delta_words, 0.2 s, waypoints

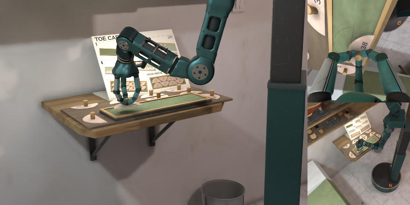R -112 392 1512, -1 100 0, 26 0 -96, 9, tips 0 -14 151, 10 6 151, -11 6 151. Base. Camera 459, -1 26 97, 100 3 0

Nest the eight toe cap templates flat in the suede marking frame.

R right 1 down 13 near 1 tipaway 0 open 15t500526483i468482473m532481472 B500500500
